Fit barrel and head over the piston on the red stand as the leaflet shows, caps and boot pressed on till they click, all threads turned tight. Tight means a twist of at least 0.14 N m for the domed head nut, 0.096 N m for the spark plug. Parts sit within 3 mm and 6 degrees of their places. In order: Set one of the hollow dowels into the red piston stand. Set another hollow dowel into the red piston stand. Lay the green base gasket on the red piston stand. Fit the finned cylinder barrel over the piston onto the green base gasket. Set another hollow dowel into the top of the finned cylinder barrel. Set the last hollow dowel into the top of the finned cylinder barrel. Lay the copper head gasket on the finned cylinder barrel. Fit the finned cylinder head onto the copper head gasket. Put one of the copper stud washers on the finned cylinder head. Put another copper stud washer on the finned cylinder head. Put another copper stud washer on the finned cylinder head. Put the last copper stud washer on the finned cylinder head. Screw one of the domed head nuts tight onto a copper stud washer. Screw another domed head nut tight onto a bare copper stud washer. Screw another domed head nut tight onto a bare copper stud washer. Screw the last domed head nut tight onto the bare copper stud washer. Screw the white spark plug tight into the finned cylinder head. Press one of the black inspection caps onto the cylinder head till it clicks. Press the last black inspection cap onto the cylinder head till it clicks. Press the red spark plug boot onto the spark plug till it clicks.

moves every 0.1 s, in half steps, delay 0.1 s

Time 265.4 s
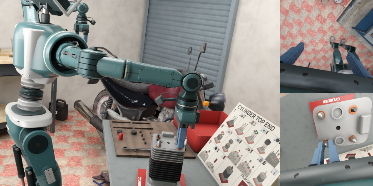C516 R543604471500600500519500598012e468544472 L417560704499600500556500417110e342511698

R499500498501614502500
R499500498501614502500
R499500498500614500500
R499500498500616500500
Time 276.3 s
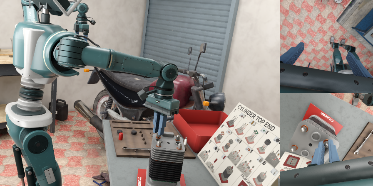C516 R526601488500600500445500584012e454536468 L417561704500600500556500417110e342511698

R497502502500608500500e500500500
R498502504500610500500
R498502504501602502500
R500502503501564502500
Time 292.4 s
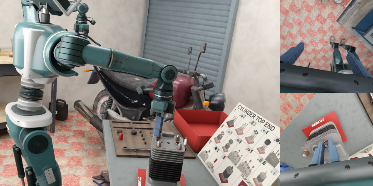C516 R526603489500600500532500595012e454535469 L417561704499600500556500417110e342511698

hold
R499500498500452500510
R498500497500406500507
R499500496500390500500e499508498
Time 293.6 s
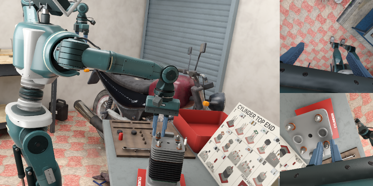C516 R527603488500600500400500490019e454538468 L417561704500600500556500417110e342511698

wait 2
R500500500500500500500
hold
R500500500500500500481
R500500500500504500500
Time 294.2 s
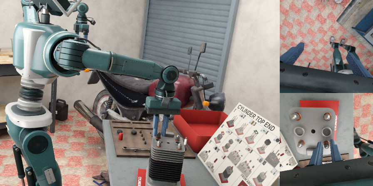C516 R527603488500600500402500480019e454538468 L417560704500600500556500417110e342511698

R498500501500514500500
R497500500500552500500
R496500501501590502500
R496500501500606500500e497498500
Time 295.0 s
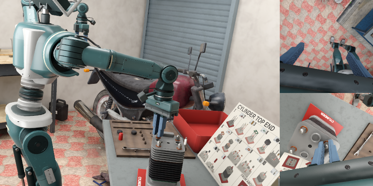C516 R526603488500600500437500578012e454537468 L417561704499600500556500417110e342511698

R498500504500608500500
R498500504500608500500
R500500503500602500500
R500500503500564500500
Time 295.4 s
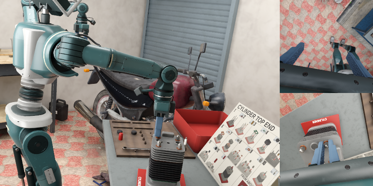C516 R526603489500600500522500598012e454535469 L417561704499600500556500417110e342511698

R500500500500524500500
hold
hold
R499500498500452500510e498510497
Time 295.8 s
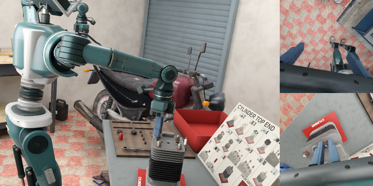C516 R526603489500600500532500595012e454535469 L417561704500600500556500417110e342511698

R499500496500406500507
R500500497500390500500
R500500497500390500500
R502500496500390500500e499508498
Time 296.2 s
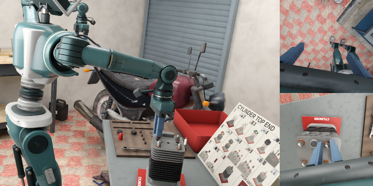C516 R526603488500600500458500591019e454536469 L417561704500600500556500417110e342511698

R502500496500388500500
R503500498500388500500
R503500498500388500500e502508499
R504500499500390500500
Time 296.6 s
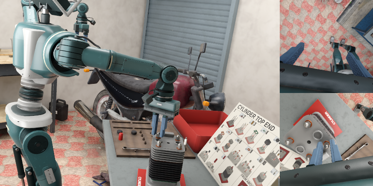C516 R526603488500600500404500529019e454538468 L417561704500600500556500417110e342511698

R504500499500396500500
R503500500500436500500
R500500500500478500500
hold
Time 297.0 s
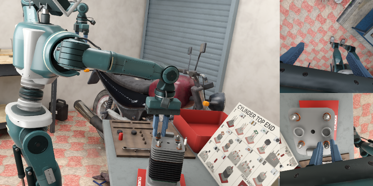C516 R527603488500600500402500480019e455538468 L417560704500600500556500417110e342511698

R500500500
R500500500500502500481
R500500500500504500500
R500500500500514500500
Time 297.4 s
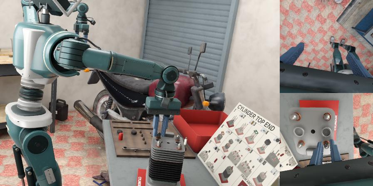C516 R527603488500600500402500481013e455538468 L417561704499600500556500417110e342511698

R497500500500550500500e500500500
R496500501500588500500
R496500501500606500500e497498500
R497500502500608500500
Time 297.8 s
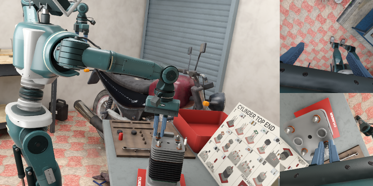C516 R526603488500600500407500537012e454537468 L417560704499600500556500417110e342511698

R497500502500608500500
R497500502500608500500e497496500
R498500504500610500500
R498498504500610500500
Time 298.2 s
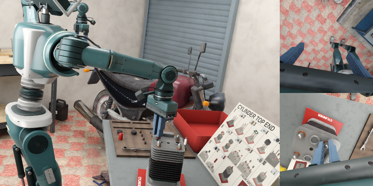C516 R526603488500600500464500593012e454536468 L417560704500600500556500417110e342511698

R499498506500610500500
R501498504500602500500e500500500
R500498503500562500500
R500498500500522500500
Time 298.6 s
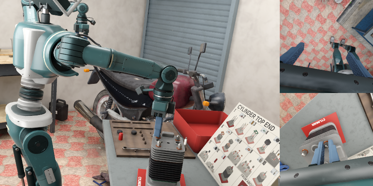C516 R526603489499600500530500595012e454536469 L417561704499600500556500417110e342511698

hold
hold
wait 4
R499496498500454500510
R499496496500408500507
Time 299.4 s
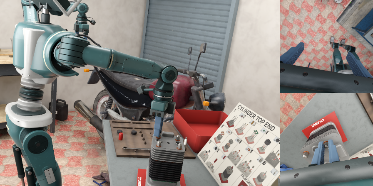C516 R526603489499600500527500596013e454536469 L417561704499600500556500417110e342511698

R499498496500392500500
R500502497500390500500e499508498
R502502496500388500500
R502500496500388500500
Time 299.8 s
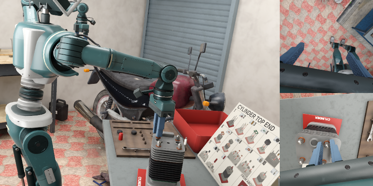C516 R526603488500600500449500586019e454537468 L417561704499600500556500417110e342511698

R502500499500390500500
R503500500500390500500e500514497
R504500499500388500500
R504500499500398500500
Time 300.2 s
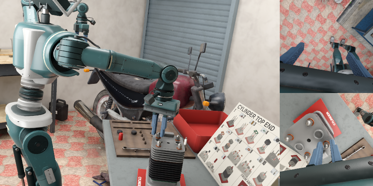C516 R527603488500600500402500519019e454538468 L417560704500600500556500417110e342511698

R502502499498436501500
hold
R500500500500496500500
hold
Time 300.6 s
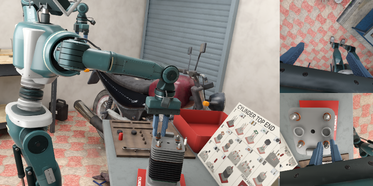C516 R527603488500600500402499480019e455538468 L417561704499600500556500417110e342511698

hold
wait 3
R500502500
hold
hold
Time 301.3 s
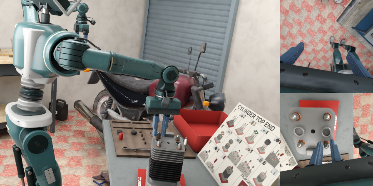C516 R527603488500600500402500480019e455538468 L417561704500600500556500417110e342511698

hold
R500500500500504500481
R500500500500514500500
R498500501500552500500
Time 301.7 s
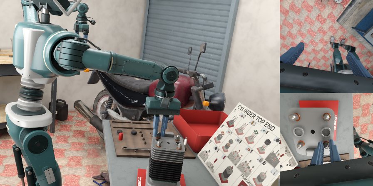C516 R527603488500600500402500483013e455538468 L417561704499600500556500417110e342511698

R496498501500588500500
R496498501500604500500e497498500
R495498504500610500500
R495498504500610500500
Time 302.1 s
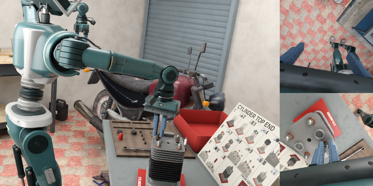C516 R526603488500600500417500555012e454537468 L417561704499600500556500417110e342511698

R497498502500608500500e497498500
R498498504500608500500
R498498504500608500500
R498498504502610499500
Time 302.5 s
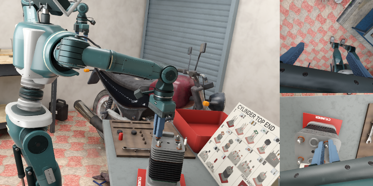C516 R526603488499600500483500599012e454536469 L417560704499600500556500417110e342511698

R500498503500602500500
R500498503500562500500e500502500
R500498500500522500500
R500498500500504500500
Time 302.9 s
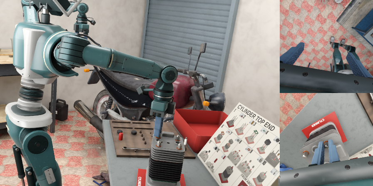C516 R526603489500600500531500595012e454536469 L417561704499600500556500417110e342511698

hold
hold
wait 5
R499496498499454498510
R498496497499406498507
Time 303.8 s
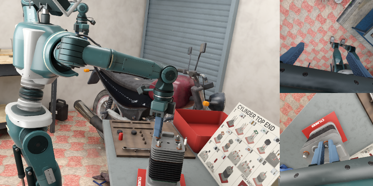C516 R526603489500600500519500598015e454536469 L417560704499600500556500417110e342511698

R499498496500390500500
R502502496498390501500e502508499
R503502498498390501500
R502500499500390500500
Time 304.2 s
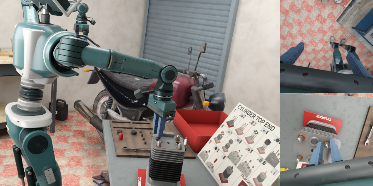C516 R526603488500600499440500580019e454537468 L417561704499600500556500417110e342511698

R500500497500390500500e502508499
R502500496500390500500
R504500499500388500500
R504500499498396501500
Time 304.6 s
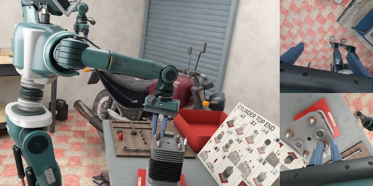C516 R527603488500600500400500509019e454538468 L417560704500600500556500417110e342511698

R503500500498436501500e504510499
R500500500500478500500
hold
hold
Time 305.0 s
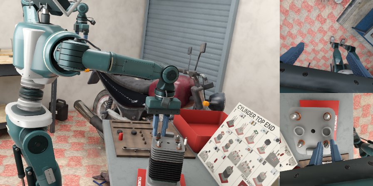C516 R527603488500600500402500480019e454539468 L417561704499600500556500417110e342511698

R500500500
hold
hold
R502502499
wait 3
R498500501500504500481
